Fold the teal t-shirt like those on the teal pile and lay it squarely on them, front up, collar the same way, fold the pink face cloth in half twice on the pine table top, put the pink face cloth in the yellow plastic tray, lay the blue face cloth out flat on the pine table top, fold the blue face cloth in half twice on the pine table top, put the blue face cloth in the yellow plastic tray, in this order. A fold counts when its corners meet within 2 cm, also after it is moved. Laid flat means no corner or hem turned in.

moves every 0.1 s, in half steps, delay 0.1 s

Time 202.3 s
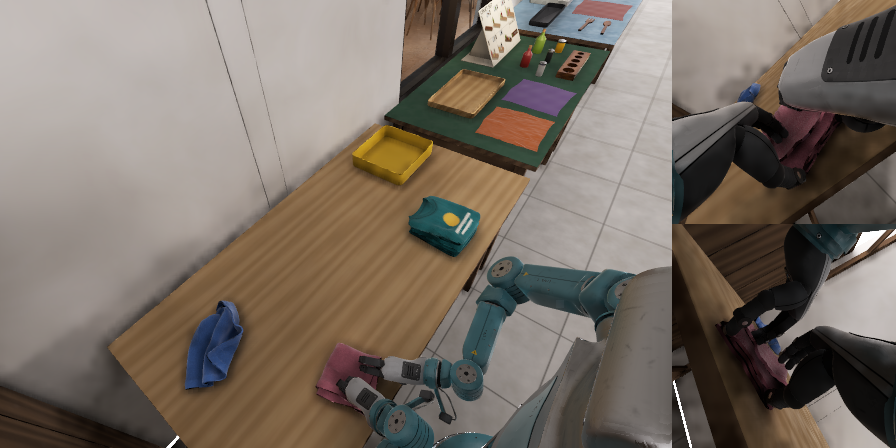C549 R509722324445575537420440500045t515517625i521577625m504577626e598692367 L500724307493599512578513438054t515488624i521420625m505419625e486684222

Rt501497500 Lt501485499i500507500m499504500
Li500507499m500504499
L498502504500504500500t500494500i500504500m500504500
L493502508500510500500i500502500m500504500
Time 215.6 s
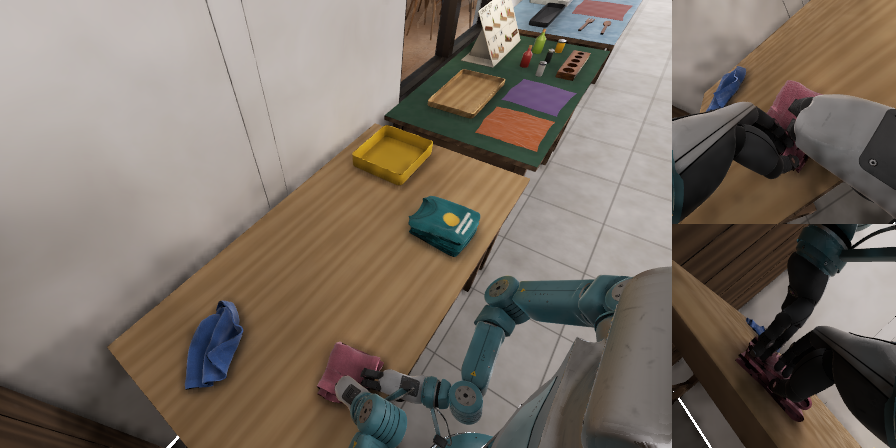C549 R506723315441576529426435520013t515533624i521561625m504561626e595699357 L499722306516599503577490438024t515473624i521436626m504433625e482679221

L505500496498496497500i499486498m500494500
L505500496496496495500m500497500
L505500496i500495500m500499500
L505498496496498498500i500499501m500501500
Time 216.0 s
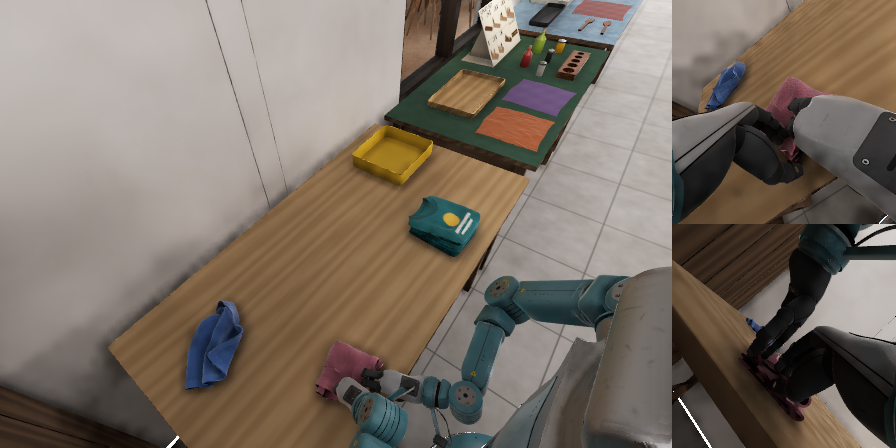C549 R506723315441576529426435520013t515533624i521561625m504561626e595699357 L500722305518598502579487440046t515481624i520419623m504422625e482679221

L506498495496498498500i500501502m500503500
L505500496496498495500i500503502m500504500
L505500496496498495500i501504501m500504500
Li501505500m500504500
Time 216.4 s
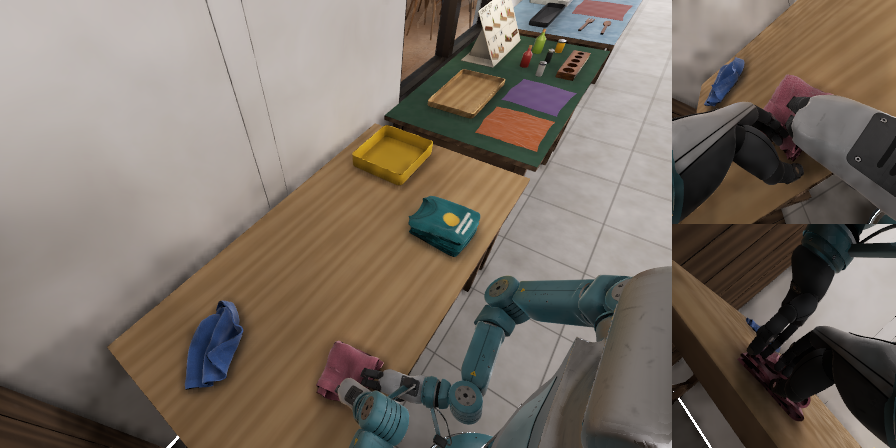C549 R506723315441576529426435520013t515533624i521561625m504561626e595699357 L501721304520598500579483441045t515481624i520419625m504423625e482679222

L503500500i501504500
Li500504500
hold
Li500502500
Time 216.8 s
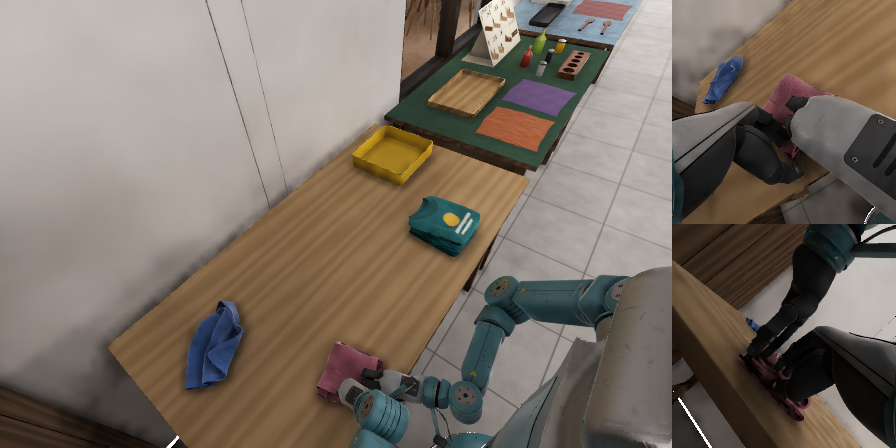C549 R506723315441576529426435520013t515533624i521561625m504561626e595699357 L501721304521598499579482442041t515481624i521425625m504426625e482679223

hold
hold
R506496498499500498500t500497501i500504500m500503500
R512490493t500491501i500509500m500509500
R514488495498500497500t500488501i500512500m500512500
